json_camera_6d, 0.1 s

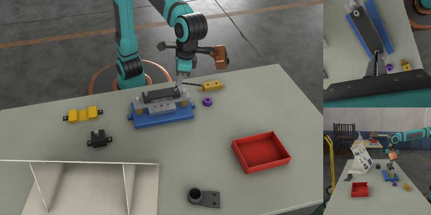R 64 -98 969, -12 67 73, 2 -74 68, 5. Base. Camera 810, -3 -67 -74
{"arm": {"position": [0.064, -0.098, 0.969], "rotation": [-0.993, -0.095, -0.072, 0.021, -0.737, 0.675], "gripper": 0.005}, "base": [0.000, 0.000, 0.000]}

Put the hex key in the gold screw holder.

{"arm": {"position": [0.061, -0.101, 0.967], "rotation": [-1.000, -0.009, 0.023, 0.022, -0.735, 0.678], "gripper": 0.000}, "base": [0.000, 0.000, 0.000]}
